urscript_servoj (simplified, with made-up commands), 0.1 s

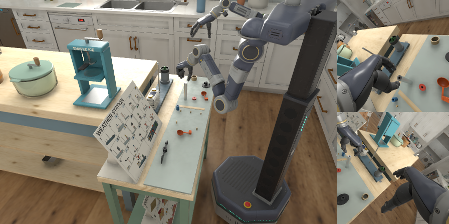R joints 41 74 -64 81 86 -68 -22, 585 -116 1117, 10 14 -99, 57 80 17, 96, tips 15 -12 123, 21 106 124, 4 106 125, -13 107 122, -28 104 102. L joints 26 17 -37 112 3 -89 13, 479 162 967, 1 -1 -100, -100 2 -1, 34, tips 15 -22 124, 24 -71 126, 7 -71 125, -10 -40 66, -21 -39 60. Torso joints 658. Base. Camera -356 1167 1705, 56 -57 -61, -73 -69 -2
right: servoj([0.7069, 1.2882, -1.1216, 1.4132, 1.4959, -1.1813, -0.3906])
right: rq_move(0)
right: set_thumb([0.015, -0.012, 0.123])
right: set_index([0.021, 0.106, 0.124])
right: set_middle([0.004, 0.106, 0.125])
right: set_ring([-0.013, 0.107, 0.122])
right: set_little([-0.028, 0.104, 0.102])
left: servoj([0.4604, 0.2933, -0.6490, 1.9590, 0.0555, -1.5474, 0.2248])
left: rq_move(166)
left: set_thumb([0.015, -0.022, 0.124])
left: set_index([0.024, -0.071, 0.126])
left: set_middle([0.007, -0.071, 0.125])
left: set_ring([-0.010, -0.040, 0.066])
left: set_little([-0.021, -0.039, 0.060])
set_torso([0.658])
set_base([0.000, 0.000, 0.0000])

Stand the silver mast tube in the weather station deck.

right: servoj([0.7083, 1.2881, -1.1216, 1.4156, 1.4956, -1.1815, -0.3895])
left: servoj([0.4739, 0.2318, -0.6531, 1.9347, 0.0280, -1.4740, 0.2011])
left: rq_move(165)
left: set_thumb([0.015, -0.023, 0.124])
left: set_index([0.024, -0.072, 0.126])
left: set_middle([0.007, -0.070, 0.125])
left: set_little([-0.022, -0.039, 0.059])
set_base([0.000, 0.000, -0.0002])
